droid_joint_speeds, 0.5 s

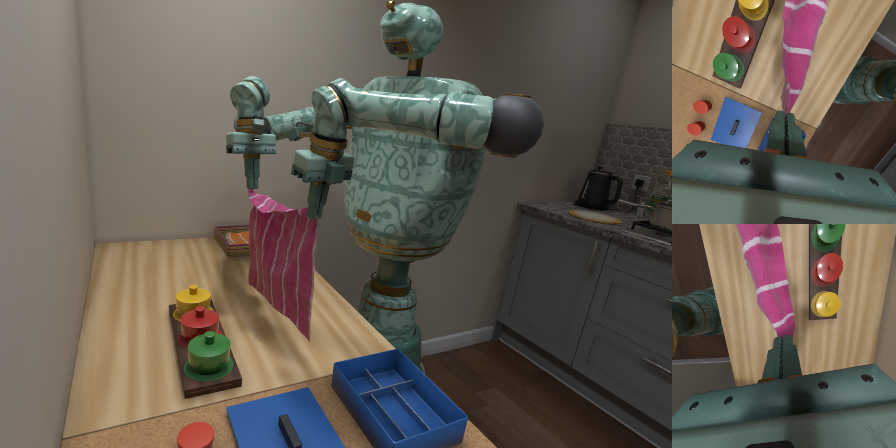R joints 71 28 -60 104 125 -130 26, 438 -89 333, 0 17 -99, 100 1 1, 1. L joints 94 48 -90 112 125 -98 8, 422 173 332, 0 -17 -99, -100 -8 1, 2. Torso joints 449. Base. Camera 846 815 537, -57 -77 -28, -81 57 10

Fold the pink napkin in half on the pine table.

[0.00, 0.00, 0.00, 0.01, 0.00, 0.00, 0.01, 1.00, 0.00, 0.00, 0.00, 0.01, 0.00, 0.00, 0.00, 0.95, 0.000, 0.002, -0.022, -0.269]
